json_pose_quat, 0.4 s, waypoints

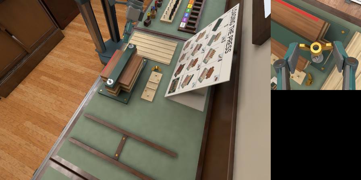R 626 -310 171, -6 -49 -87, -71 63 -31, 56. Base. Camera 1015 -627 580, -34 30 -89, 73 69 -4
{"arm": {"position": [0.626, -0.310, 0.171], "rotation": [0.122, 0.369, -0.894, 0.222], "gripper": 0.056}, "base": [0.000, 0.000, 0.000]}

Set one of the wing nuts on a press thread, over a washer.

{"arm": {"position": [0.657, -0.294, 0.168], "rotation": [0.386, 0.429, -0.788, 0.214], "gripper": 0.047}}
